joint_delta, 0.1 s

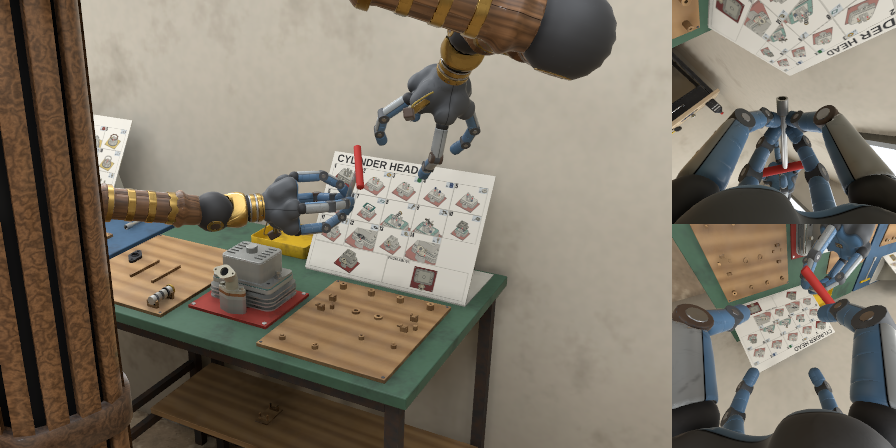R joints 51 74 -101 109 80 -52 1, 669 -63 394, 16 53 -83, 52 67 53, 129, tips 0 -75 179, 74 0 179, 0 74 179, -74 0 179. L joints -37 -22 20 97 -25 16 -48, 620 101 243, 91 -43 0, 42 89 -17, 10, tips 0 15 177, 14 -4 177, 2 -15 177, -12 3 175. Torso joints 662. Base. Camera -438 -1083 807, 61 70 -36, 75 -66 0

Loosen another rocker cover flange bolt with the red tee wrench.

R501500500501499500501501t500500500i500500500m500500500r500500500 L500504499494500504498490t505478485i465521471m483535472r527479478 B500500500
